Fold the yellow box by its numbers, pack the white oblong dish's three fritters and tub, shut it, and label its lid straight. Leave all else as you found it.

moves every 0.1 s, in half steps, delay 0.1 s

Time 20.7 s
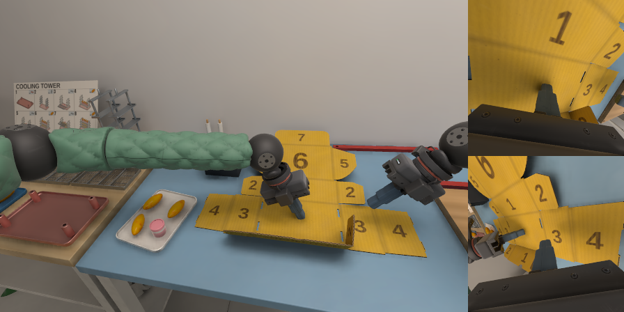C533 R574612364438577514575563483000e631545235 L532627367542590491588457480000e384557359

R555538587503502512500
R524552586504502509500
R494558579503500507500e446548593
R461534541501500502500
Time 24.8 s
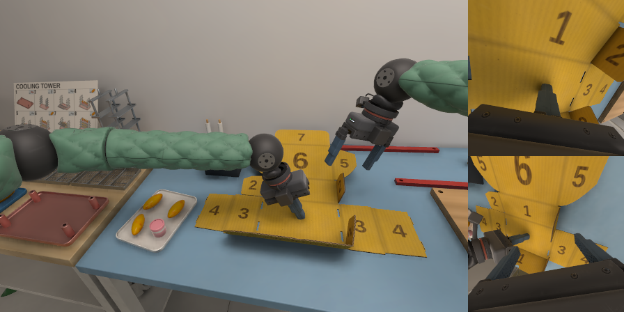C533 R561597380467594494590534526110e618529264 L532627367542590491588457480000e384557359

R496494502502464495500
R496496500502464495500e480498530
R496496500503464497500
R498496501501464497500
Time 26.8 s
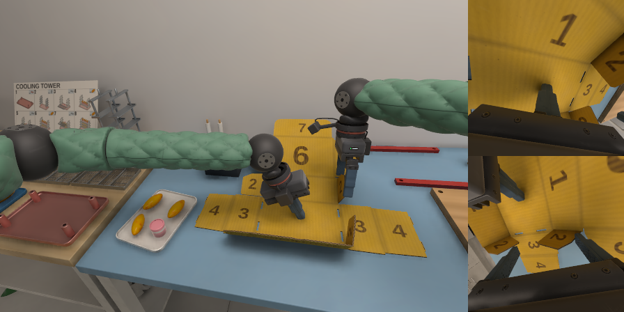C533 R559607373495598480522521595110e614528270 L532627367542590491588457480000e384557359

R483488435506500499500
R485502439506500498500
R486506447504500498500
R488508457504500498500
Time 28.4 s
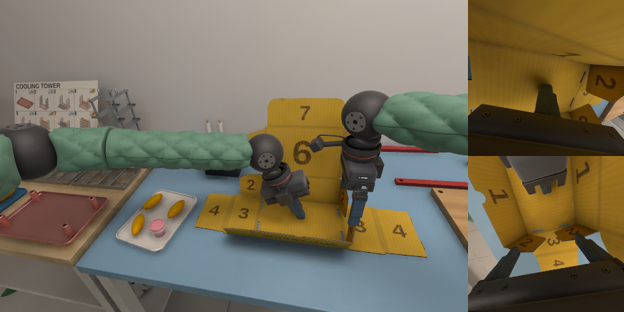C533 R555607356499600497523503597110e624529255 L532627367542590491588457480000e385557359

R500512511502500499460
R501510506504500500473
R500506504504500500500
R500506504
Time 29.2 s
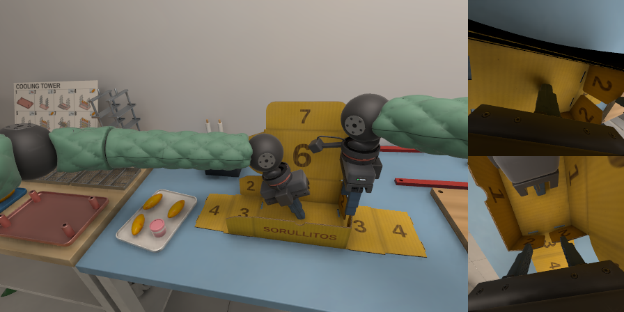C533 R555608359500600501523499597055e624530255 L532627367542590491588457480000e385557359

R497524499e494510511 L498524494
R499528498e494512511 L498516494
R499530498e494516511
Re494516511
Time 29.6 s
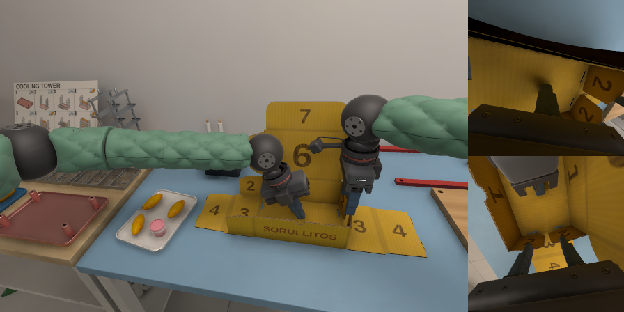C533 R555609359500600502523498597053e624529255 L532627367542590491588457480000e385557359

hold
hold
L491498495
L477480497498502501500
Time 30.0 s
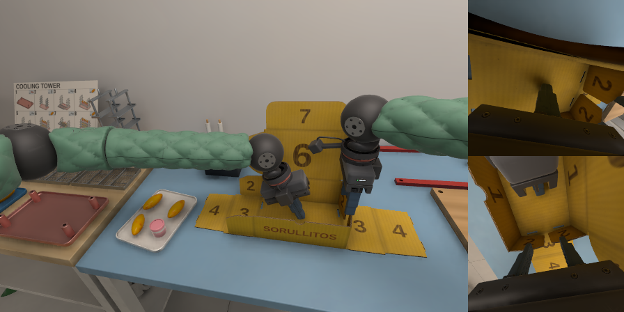C533 R555609359501600502523498597053e624529255 L532626367542590491588457480000e384557359

L442468501498502496500
L409458506498502490500e401490492
L394468511496500485500e382500483
L396480512495500483500e382514474
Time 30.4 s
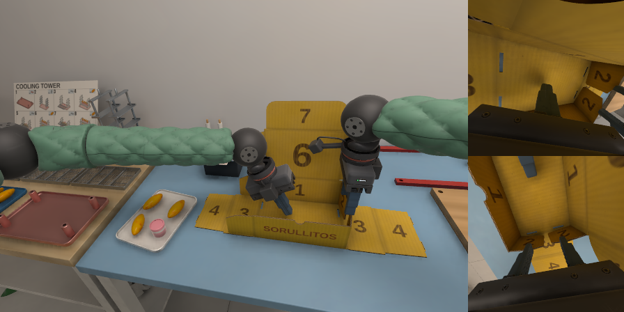C533 R555609359501600502523498597054e624529255 L517620368546588490586453480000e364555357

L394492513494502481500e381524466
L394492511496502480500e381524460
L394496496495500483500e384524454
L399496478496500485500e392516451
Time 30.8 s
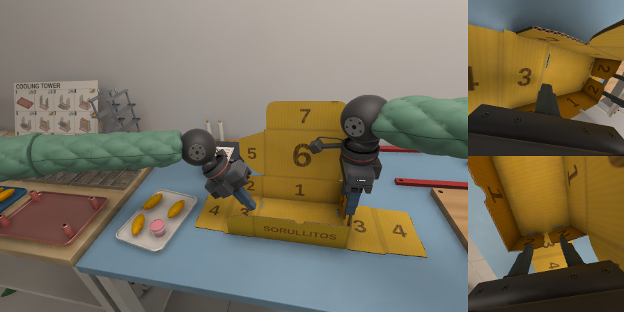C533 R555609359501600502522498597053e624529255 L495618370558580487578440481000e338559349

L405500456496500486500e395510447
L426502438496500486500e413512450
L470504426497500488500
L518506431496502491500
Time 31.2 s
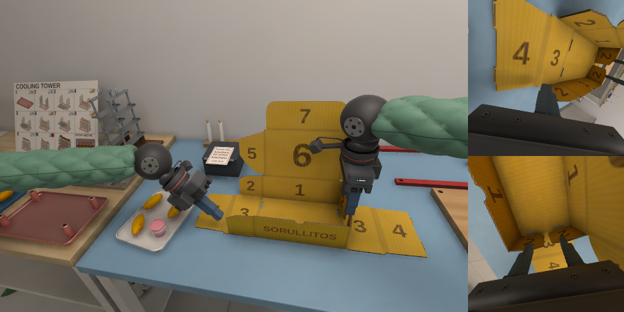C533 R555609359501600502522498597054e624529255 L476618360566573485571432483000e319560338

L548506469494502496500
L559502516492500501500
L556498545492500506500
L551498554493500509500e573496538
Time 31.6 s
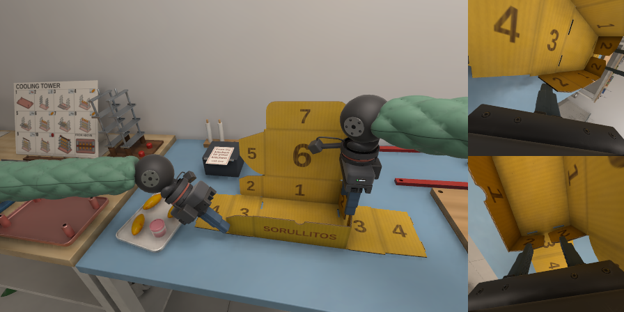C533 R555609359501600502522498597053e623529255 L486619357568571481570430486000e328564343

L558498545498500516500
L568500527503500518500
L573500503505502517500
L573502482505502517500
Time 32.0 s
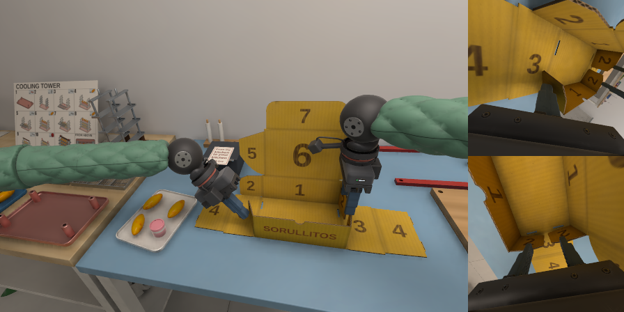C533 R555609359501600502523498597053e624529255 L499619365559578480577438486000e347561352

L560504463504500515500e581486526
L550506455505500511500e567490519
L527504467e539498509
L507500486
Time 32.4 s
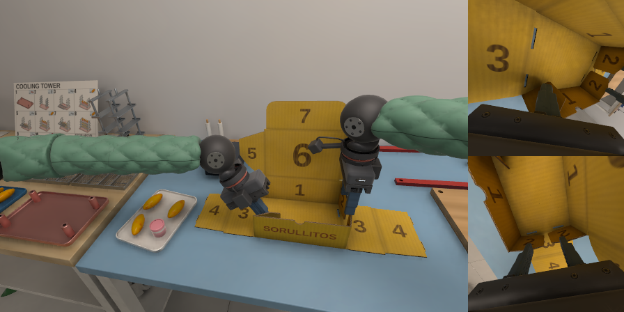C533 R555609359501600502523498597053e624529255 L512621358551584482583447484000e360558356

L471492528499500494500
L441484560499498487500
L419484574503498486500
L413490570510498487500e416502473
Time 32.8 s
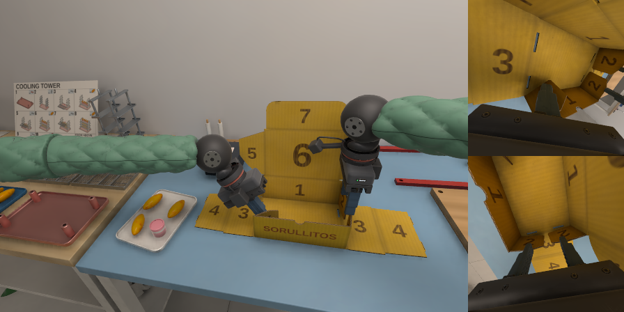C533 R555609359501600502523498597053e624529255 L504619365555581483580442484000e348559352

L418494572514490487500e423498472
L429496578516480487500e432500473
L442498584517472488500
L460500585519468488500
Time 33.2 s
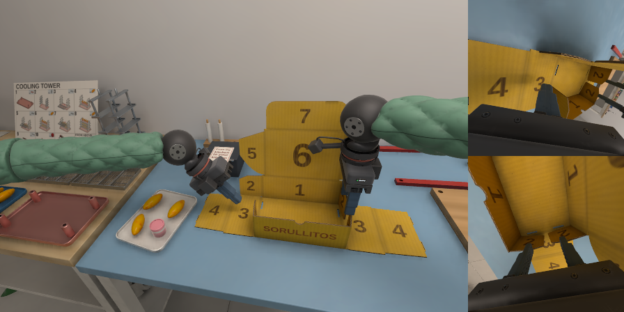C533 R555609359501600502523498597053e624529255 L488618382564577497576436486000e332558346

L501502582518470486500
L532506575519476488500
L553504536525492492500e543522514
L553500491531510496500e535516511
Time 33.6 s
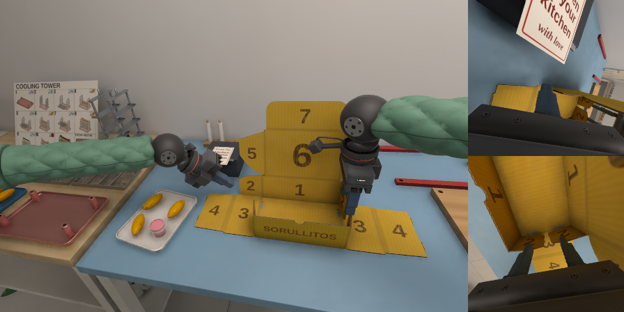C533 R555609359501600502523498597053e624529255 L489619399569569520572431491000e334561346

L535496461532520497500e517512504
L516498445529526501500e503500501
L513500434520530507500e507490506
L523500427511528511500e521486513
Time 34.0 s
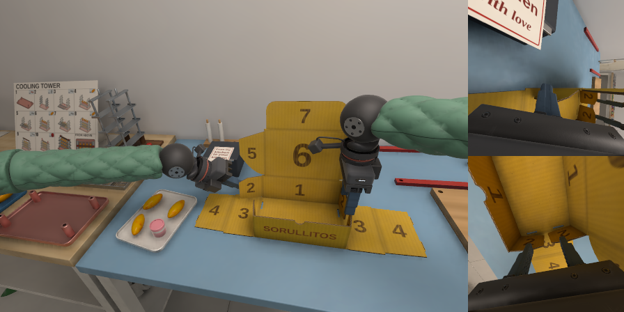C533 R555609359501600502523498597053e624529255 L495619390573565523568436465000e335561347

L542500434504516515500e546490522
L557500450502502519500e571498528
L572502469505496517500e587506530
L576504489510494513500e592512526
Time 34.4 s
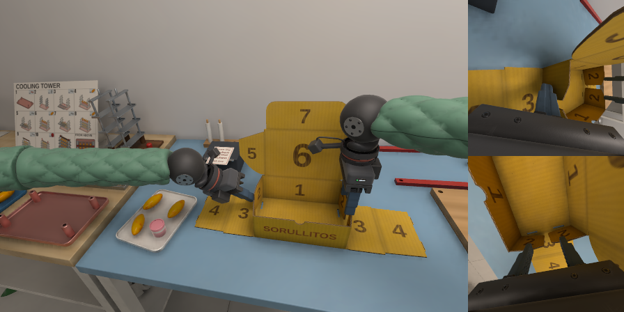C533 R555609359501600502523498597053e624529255 L505619378567572520571445456000e347560352

L569506508508494509500e585514520
L555506518505496507500e572506517
L523500508499498503500
L484492494491500499500
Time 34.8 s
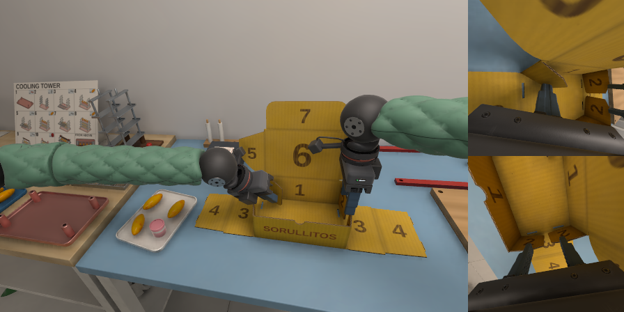C533 R555609359501600502523498597053e623529255 L518621380561575525576452456000e360561355

L438490481477502497500
L407486475468504496500
L390486477464504498500e407480475
L396488481465504500500e415482473
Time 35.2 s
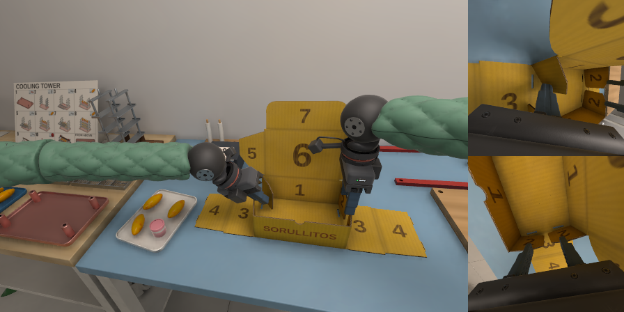C533 R555609359501600502523498597053e624529255 L504619376563577511575444464000e343558351

L436492488476502499500e449490483
L478496494e484500494
hold
L502498499
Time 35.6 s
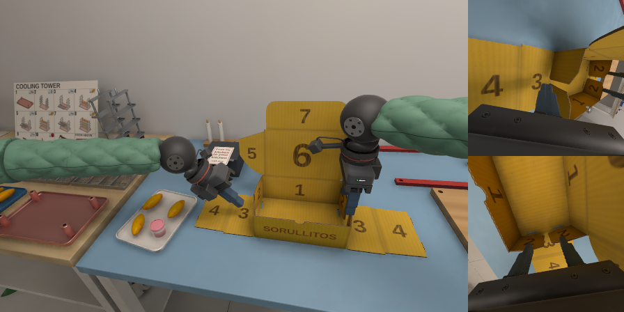C533 R555609359501600502523498597053e624529255 L493618374563578499574439471000e336556349

hold
hold
hold
L502500499
hold
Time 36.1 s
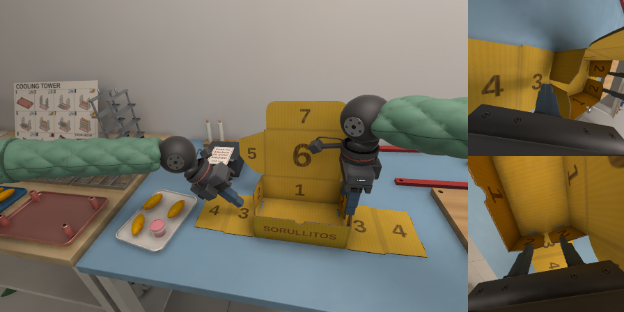C533 R555609359501600502523498597053e624529255 L493618374563578499574439472000e336556349

hold
L499498498
hold
L489498500501500508540
L473496503502502521540
L463494505503502532540
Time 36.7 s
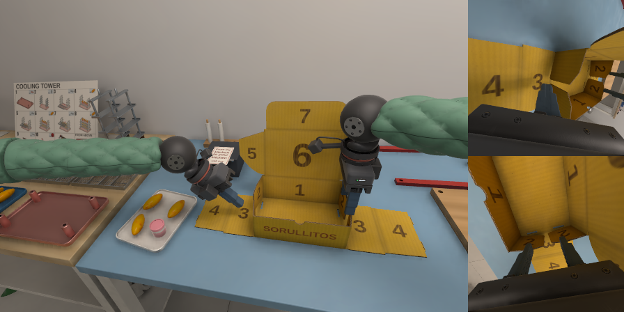C533 R555609359501600502523498597053e624529255 L491618374559580499577443471000e336553349

L459494507502502536540
L459492507502504536540
L459492507502504536540
L457496506502502536524e531456517
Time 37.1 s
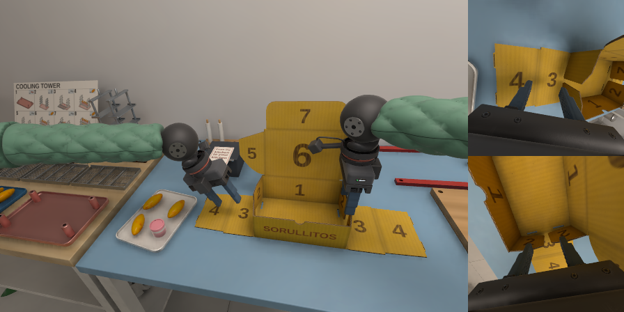C533 R555609359501600502523498597053e624529255 L482617375537593500588465468075e340545352

L457496507502502536500e533460516
L463508505498504536500
L472530501492508532500
L485542500491506524500
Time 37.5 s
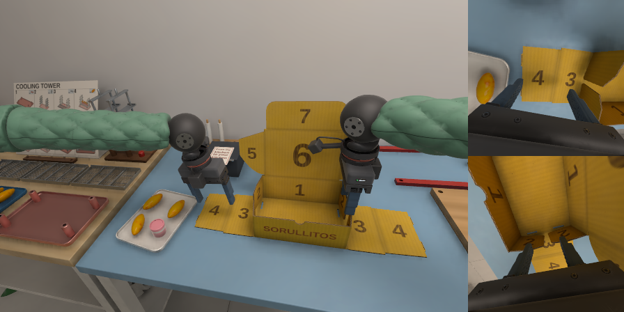C533 R555609359501600502523498597053e624529255 L474618377512599499593488466089e347539355

L496540500
L500530500499502503500
L501520497
L503510497500500500500
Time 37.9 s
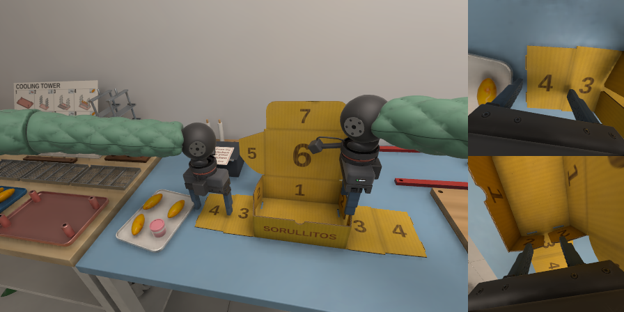C533 R555609359501600502523498597053e624529255 L473626377504600495593494464089e350542356

L507504497
L511502495
L515502496
L514502496507500495500e505498502
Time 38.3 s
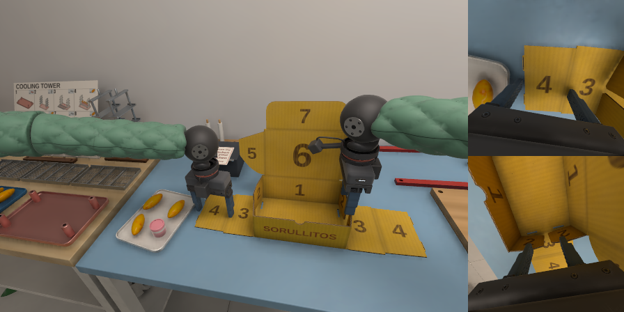C533 R555609359501600502522498597053e624529255 L474627377503600495593496464089e352542356

L509500496521500489500
L509498496532502484500
L507496495533502481500
L507496497526492485500
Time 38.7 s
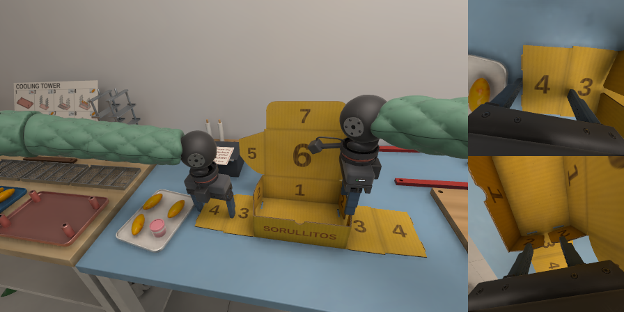C533 R555609359501600502522498597053e623529255 L474627377509599513593497464091e347541355

L510496502514478492500
L512490503502476495500
L513474501494482496500
L515460496491494495500
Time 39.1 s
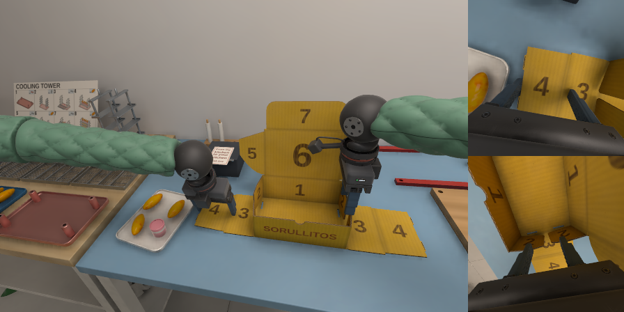C533 R555609359501600502522498597053e624529255 L475626378510597523597496477090e348541355

L520452491490506491500e505486502
L526452489488510488500e498486501
L533452490488508483500
L538456488491506480500
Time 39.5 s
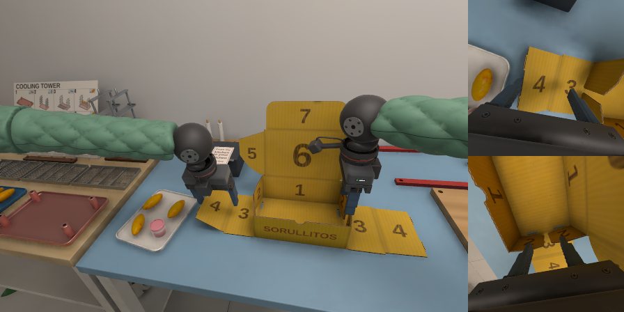C533 R555609359501600502522498597053e624529255 L478616377515598516596489475090e347538355

L543464488493504479500
L533482490502502484500
L518514497515502494500
L509542501518500506500
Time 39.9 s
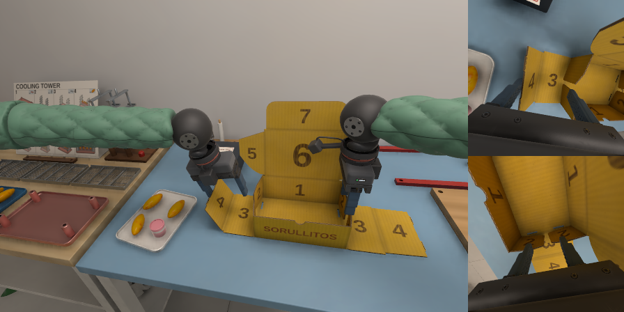C533 R555609359501600502522498597053e624529255 L485610375526595515594479473089e347539355

L506560504512496517500e549512514
L512550503506494519500
L523518497504494515500
L527494493504496514500
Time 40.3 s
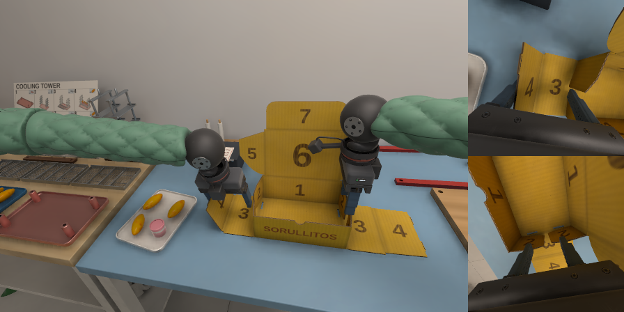C533 R555609359501600502522498597053e624529255 L487621376515596523596491475089e358540358

L527480491503498512497
L526470489503498507490
L523460488502498506500
L527450486495500498509
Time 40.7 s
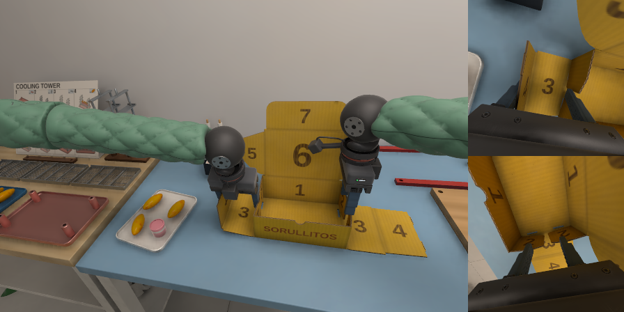C533 R555609359501600502522498597053e624529255 L493616374507596525597499476079e366536360

L537438484482504484500e500496500
L548432484477506473500e488502498
L558438482481508467500e495516498
L575452477487508464500e511530500
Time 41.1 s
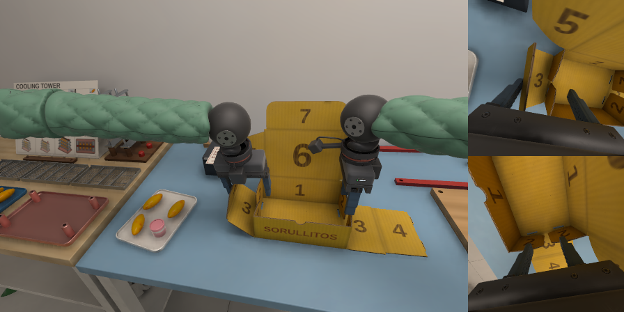C533 R555609359501600502522498598053e624529255 L501604371520597514595484474089e365536360

L591466474490506467500e529532503
L589492475494504476500e550534505
L584516477
L556524485
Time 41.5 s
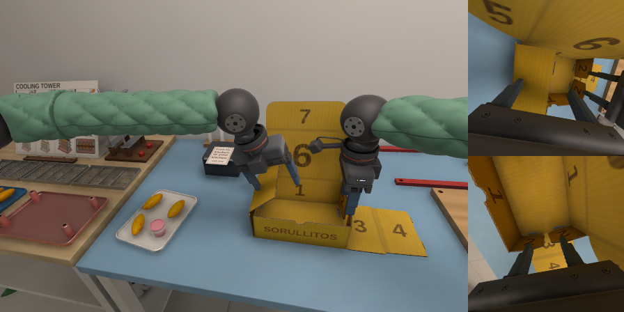C533 R555609359501600502522498598053e624529255 L520599367539592507589464472089e375541361

L529516492
hold
hold
hold
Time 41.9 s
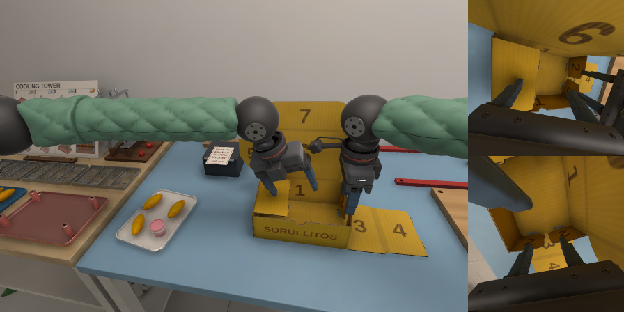C533 R555609359501600502522498597053e624529255 L525601365539592507589464472088e378543361

hold
L458476509501500493464
L420452521506500489500e402488490
L401442527507500486500e386482483
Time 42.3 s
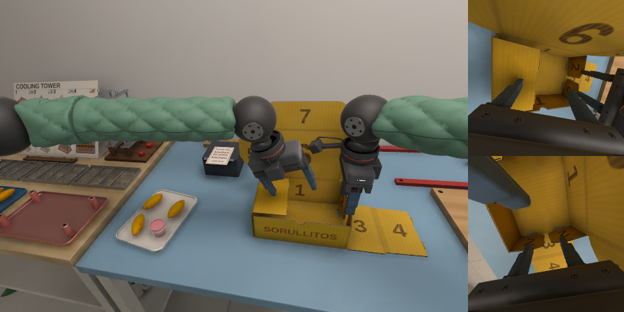C533 R555609359500600502522498597053e624529255 L520598366542590508588462472088e368541360

L401442527505502487500
L401456527506502489500
L400470530508502488500
L399496533507502491500e394512461
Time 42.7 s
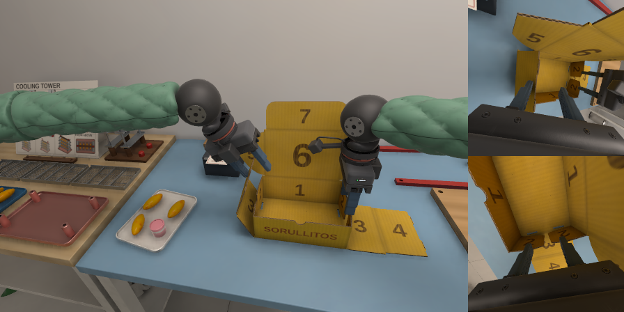C533 R555609359501600502522498597053e624529255 L499587372551585512584455468052e342539354

L400516536507502491500e399516456
L404530535508504488500e401522451
L416542532506506484500e413534450
L461560521503510472500e444550461
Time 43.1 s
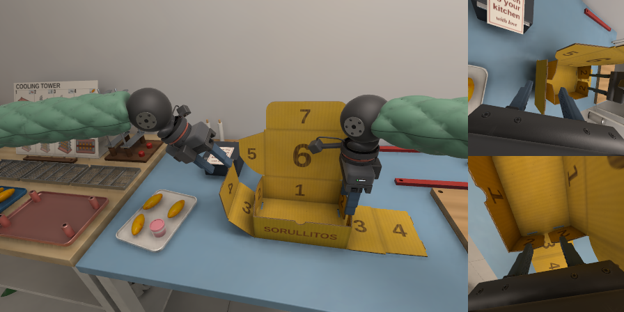C533 R555609359501600502522498597053e624529255 L477592380558580516578450464052e320544342

L511574506502512464500
L553562491504512470500
L580536479506508478500
L596520474
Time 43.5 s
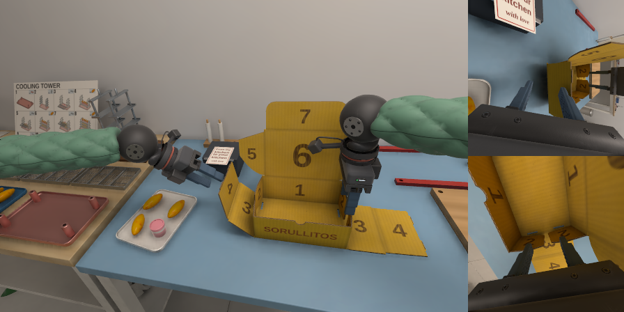C533 R555609359501600502522498597053e624529255 L481605381576564512562435456052e321557341

L593514478e580530535
L587512480502500499500e582522534
L576512485502500504500
L560512492503492518500
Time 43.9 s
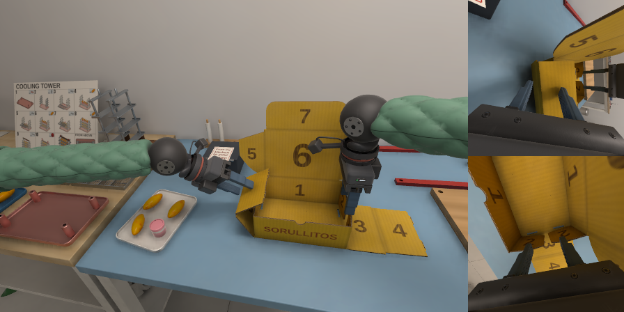C533 R555609359501600502522498597053e623529255 L500608376578562512560434455053e336562347

L543510499507484532500
L526510504512478543500
L515512509512476549500e595458538
L509512511511476552500
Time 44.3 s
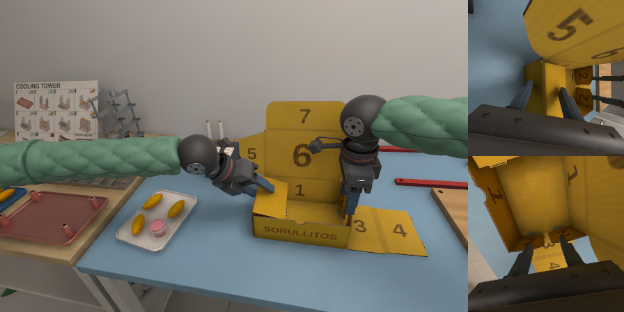C533 R555609359501600502522498597053e623529255 L509611376558578524579453460053e354557355

L507514510512476554500
L503516507512474554500
L501518508513476546500
L501530508517484530500e576488509
